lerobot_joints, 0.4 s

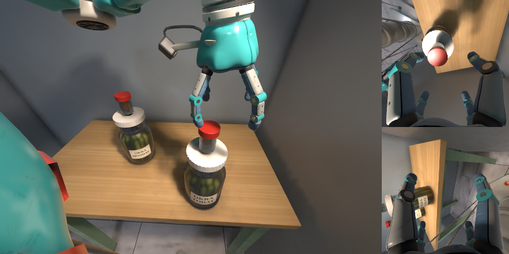R joints -30 23 -43 123 1 -33 -143, 214 -85 846, 58 53 -62, -79 19 -58, 126, tips 0 -73 123, 73 0 123, 0 73 123, -73 0 123. L joints 60 48 -57 130 72 -95 -20, 349 146 1062, 13 -9 -99, 32 95 -5, 107, tips 0 61 123, 59 0 123, 0 -60 124, -59 0 123. Torso joints 577. Base. Head 40 38. Camera 142 56 1184, 60 51 -62, 64 -77 0
{"right_j1.pos": -30.2, "right_j2.pos": 23.4, "right_j3.pos": -42.9, "right_j4.pos": 122.8, "right_j5.pos": 1.4, "right_j6.pos": -33.4, "right_j7.pos": -142.9, "right_grip.pos": 100, "right_thumb_x.pos": 0.0, "right_thumb_y.pos": -72.9, "right_thumb_z.pos": 123.4, "right_index_x.pos": 72.6, "right_index_y.pos": 0.0, "right_index_z.pos": 123.3, "right_middle_x.pos": 0.0, "right_middle_y.pos": 72.6, "right_middle_z.pos": 123.3, "right_ring_x.pos": -72.5, "right_ring_y.pos": 0.0, "right_ring_z.pos": 123.4, "left_j1.pos": 59.8, "left_j2.pos": 47.9, "left_j3.pos": -57.1, "left_j4.pos": 130.1, "left_j5.pos": 71.8, "left_j6.pos": -95.4, "left_j7.pos": -20.3, "left_grip.pos": 85, "left_thumb_x.pos": 0.0, "left_thumb_y.pos": 60.7, "left_thumb_z.pos": 123.3, "left_index_x.pos": 59.4, "left_index_y.pos": 0.0, "left_index_z.pos": 123.3, "left_middle_x.pos": 0.0, "left_middle_y.pos": -59.9, "left_middle_z.pos": 123.7, "left_ring_x.pos": -59.4, "left_ring_y.pos": 0.0, "left_ring_z.pos": 123.5, "t1.pos": 577.4, "forward.pos": 0.0, "left.pos": 0.0, "turn_left.pos": 0.0, "pan.pos": 40.1, "tilt.pos": 37.9}

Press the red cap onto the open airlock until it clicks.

{"right_j1.pos": -30.2, "right_j2.pos": 23.4, "right_j3.pos": -42.9, "right_j4.pos": 122.8, "right_j5.pos": 1.4, "right_j6.pos": -33.4, "right_j7.pos": -142.9, "right_grip.pos": 100, "right_thumb_x.pos": 0.0, "right_thumb_y.pos": -72.8, "right_thumb_z.pos": 123.5, "right_index_x.pos": 72.7, "right_index_y.pos": 0.0, "right_index_z.pos": 122.5, "right_middle_x.pos": 0.0, "right_middle_y.pos": 72.7, "right_middle_z.pos": 122.5, "right_ring_x.pos": -72.5, "right_ring_y.pos": 0.0, "right_ring_z.pos": 123.5, "left_j1.pos": 58.6, "left_j2.pos": 46.0, "left_j3.pos": -50.8, "left_j4.pos": 131.0, "left_j5.pos": 57.0, "left_j6.pos": -87.2, "left_j7.pos": -6.4, "left_grip.pos": 88, "left_thumb_x.pos": 0.0, "left_thumb_y.pos": 62.0, "left_thumb_z.pos": 123.1, "left_index_x.pos": 61.4, "left_index_y.pos": 0.0, "left_index_z.pos": 123.0, "left_middle_x.pos": 0.0, "left_middle_y.pos": -61.9, "left_middle_z.pos": 123.4, "left_ring_x.pos": -61.3, "left_ring_y.pos": 0.0, "left_ring_z.pos": 123.2, "t1.pos": 577.4, "forward.pos": 0.0, "left.pos": 0.0, "turn_left.pos": 0.0, "pan.pos": 40.0, "tilt.pos": 38.0}
